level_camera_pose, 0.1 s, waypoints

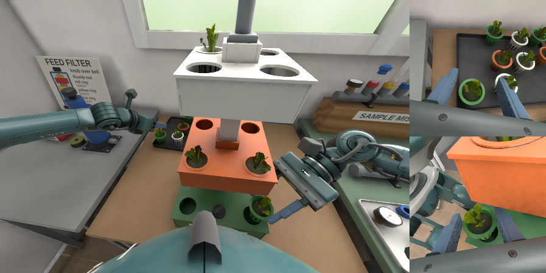R 129 321 131, -78 53 -32, -38 0 93, 52. L -196 354 468, 34 64 69, 90 0 -44, 61. Base. Head 0 42. Camera 469, 0 67 74, 100 0 0
R532580283422553468462500593052 L451588367534564569590500456061 B500500500 E500500

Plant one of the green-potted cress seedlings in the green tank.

R532580283422553468462500593051 E500495
